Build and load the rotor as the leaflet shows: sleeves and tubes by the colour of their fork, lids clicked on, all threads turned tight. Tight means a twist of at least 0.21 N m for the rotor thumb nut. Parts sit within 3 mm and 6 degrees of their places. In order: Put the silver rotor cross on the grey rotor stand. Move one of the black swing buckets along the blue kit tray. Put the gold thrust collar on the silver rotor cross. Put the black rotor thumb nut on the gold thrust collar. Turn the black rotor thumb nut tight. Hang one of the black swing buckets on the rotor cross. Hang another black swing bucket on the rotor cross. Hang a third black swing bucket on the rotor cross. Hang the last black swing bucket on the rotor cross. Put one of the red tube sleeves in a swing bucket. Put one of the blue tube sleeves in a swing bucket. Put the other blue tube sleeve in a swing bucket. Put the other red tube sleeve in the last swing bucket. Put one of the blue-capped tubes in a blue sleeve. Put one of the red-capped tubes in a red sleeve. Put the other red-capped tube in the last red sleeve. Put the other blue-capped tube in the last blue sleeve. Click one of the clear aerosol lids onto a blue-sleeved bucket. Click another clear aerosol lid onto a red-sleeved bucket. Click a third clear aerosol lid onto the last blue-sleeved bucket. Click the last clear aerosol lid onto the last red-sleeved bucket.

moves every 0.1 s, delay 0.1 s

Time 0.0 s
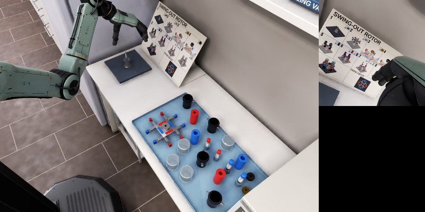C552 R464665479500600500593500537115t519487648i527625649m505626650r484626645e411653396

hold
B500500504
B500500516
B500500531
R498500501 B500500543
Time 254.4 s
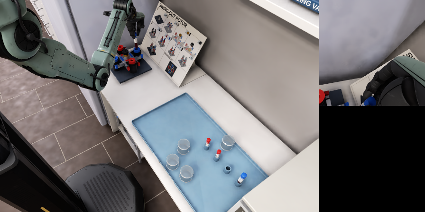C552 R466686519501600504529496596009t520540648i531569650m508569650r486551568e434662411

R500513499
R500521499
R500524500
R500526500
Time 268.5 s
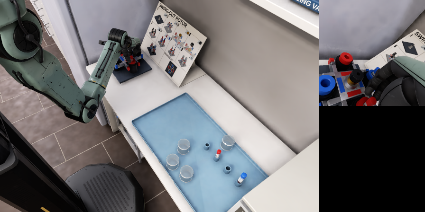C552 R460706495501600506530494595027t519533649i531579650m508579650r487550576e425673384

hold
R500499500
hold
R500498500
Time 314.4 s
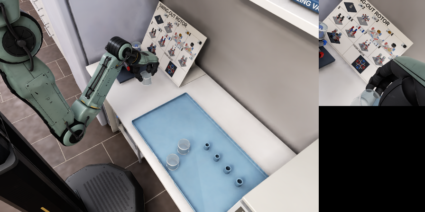C552 R480688449501600500566499575043t520525648i531587650m508587649r487552567e419676367

R477500559501485500500
R476500559501484501500
R477500558501484501500
R478500556501485500500
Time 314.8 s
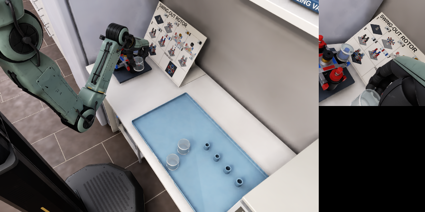C552 R470688474501600500547499588043t520525648i531587650m508587649r487552567e426674382

R479501551501487500500
R484504538502490501500
R490506525502493501500
R495505512
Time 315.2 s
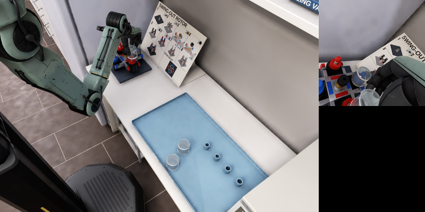C552 R462689494500600501531499595043t520525648i531587650m508587649r487552567e428671393

R498502504
hold
hold
R500501500
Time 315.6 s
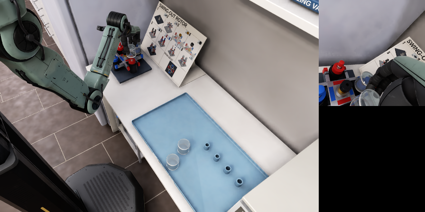C552 R461690496500600501529499596043t520525648i531587650m508587649r487552567e428671393

R500503500501500500500
R500508500
R500514500
R500518500
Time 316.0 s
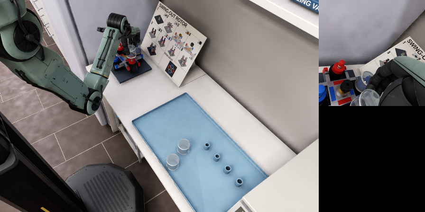C552 R461692496500600502529498596043t520525648i531587650m508587649r487552567e428671392

R500520500
R500517500
R500513500
R499509500
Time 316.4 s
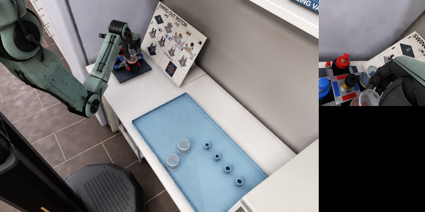C552 R461700496500600502529498596043t520524648i531587650m508587649r487552567e427672389

R499509499
R499508499
R499507500
R500508500
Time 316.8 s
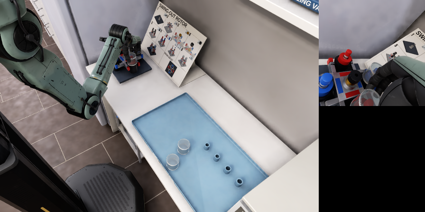C552 R461704496500600502529498596044t519524648i531587650m508587649r487552567e426672388

R500511500t503526494i497486497
R500514500
R500516500t502526494i498487497
hold
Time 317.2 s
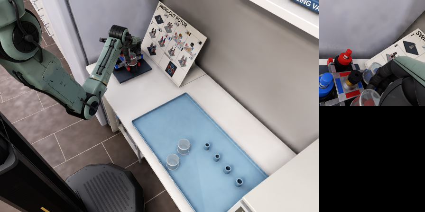C552 R461705496501600503529497596044t519524648i530586650m508586649r487552567e426672388

hold
R500507500t502520496i499491498m500491498
R500500500t501507500i500497500m500497500
R500499500t500499500i499500500m500500499
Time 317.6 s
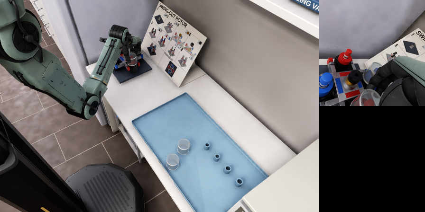C552 R461704496500600502529498596045t519523648i531587650m508587649r487552567e426672388

Ri500501500m500501500
hold
R500498500t500500499i500501500m500501500
R500490500t500498500i500503500m500503500
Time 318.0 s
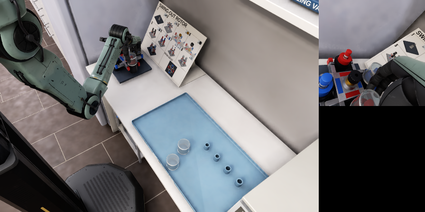C552 R461704496500600502529498596048t519521648i531588650m508588649r487552567e426672388

R501480498t500494500i500508500m500508500r500499503
R506477488500503500500i500507500r500499506
R512481475500506500500t500497500i500504500r500499506
R519491461500509500500r500499507
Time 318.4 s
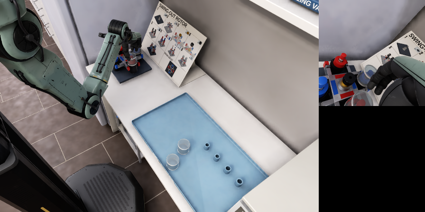C552 R464695491500600503534497594061t519516648i531596650m508596649r487550573e426673386

R524500452499511500500r500499506
R526505448499513500500r500498505
R526507448499513500500
R526508449499512500500
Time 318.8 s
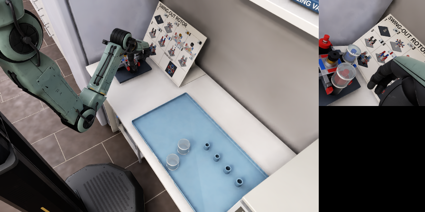C552 R475696469501600503550498586061t519516648i531596650m508596649r487548579e422676372

R526508449499512500500
R526508448499513500500
R525508448499513500500
R525508448499512499500
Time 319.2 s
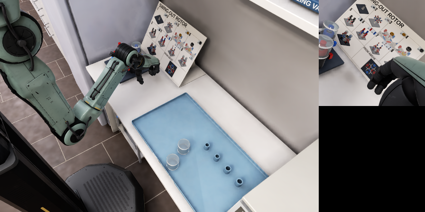C552 R486700446500600502566498575061t519516648i531596650m508596649r487548580e415676361

R526508448499512499500
R526508448499513499500
R526508449499513499500
R526508449499513500500
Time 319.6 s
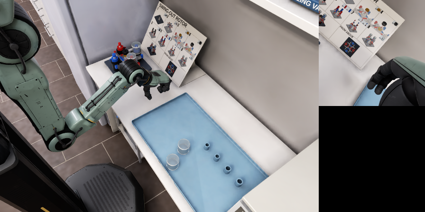C552 R498703423501600503579498561061t519516648i531596650m508596649r487548580e408676357

R526508448498513500500
R526509448498513499500
R526508448499512499500
R527507448499512500500
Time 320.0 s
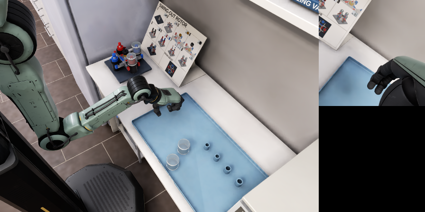C552 R509706400501600502589498545061t519516648i531596650m508596649r487548580e405676359

R526508449499513500500
R524508451498512499500
R522507456498511499500
R518505465499509500500
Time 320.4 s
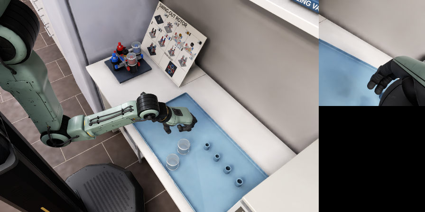C552 R520709379502600501596498529061t519516648i531596650m508596649r487548580e409676361

R513504474499506500500
R508502486499503499500
R503501496
hold
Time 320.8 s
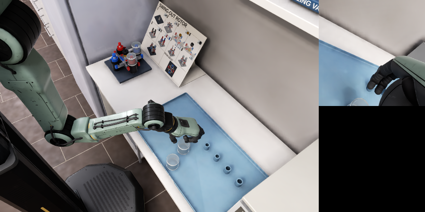C552 R524710372502600501597498523061t519516648i531596650m508596649r487548580e412676362

hold
R500514500499501500500t501499500i500502500m500501500
R500528499
R500529499
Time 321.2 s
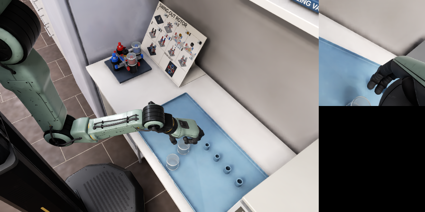C552 R524717372502600500597498522063t519515648i531597650m508597649r487548580e410676362

R500524500
R499514500
hold
hold
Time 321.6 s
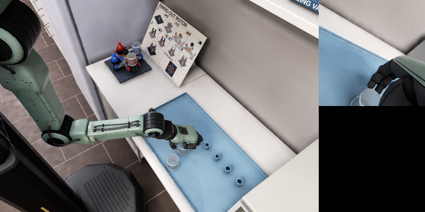C552 R524723372502600500597498522063t520515648i531598650m508597649r487548580e409676362

hold
Rt500503500i500498500m500499500
Rt500506500i500495500m500496500
hold
Ri500495500m500496500
